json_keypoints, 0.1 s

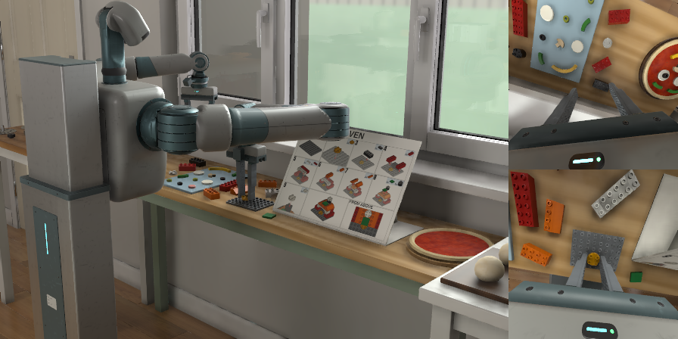R 485 -69 34, 0 0 -100, 4 -100 0, 31. L 688 372 146, 0 0 -100, -45 89 0, 78. Base. Camera -1017 -1534 692, 70 67 -26, 69 -72 0
{"right": {"points": [484.6, -68.7, 153.7, 483.6, -43.3, 33.7, 485.8, -94.1, 33.7]}, "left": {"points": [688.4, 372.5, 265.9, 666.3, 416.1, 145.9, 710.2, 328.6, 145.9]}, "base": [0.0, 0.0, 0.000]}

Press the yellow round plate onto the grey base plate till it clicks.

{"right": {"points": [484.8, -68.9, 153.7, 484.2, -49.5, 33.7, 485.8, -88.1, 33.7]}, "left": {"points": [694.9, 385.3, 239.5, 690.2, 433.9, 119.4, 699.0, 336.3, 119.5]}}
